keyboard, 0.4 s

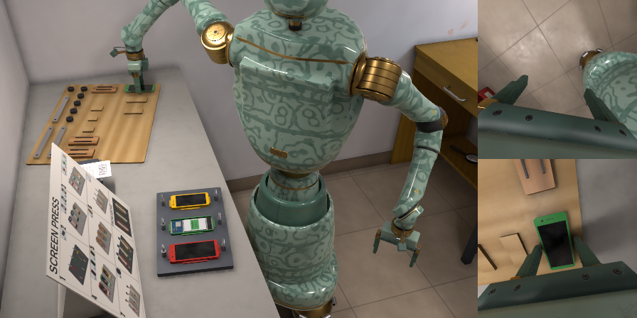R -395 918 1656, 0 100 0, -3 0 100, 63. L 514 1217 1037, 0 100 -1, -87 0 49, 110. Base. Camera 1744, 0 61 79, 100 0 0

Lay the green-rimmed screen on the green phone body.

R> x11
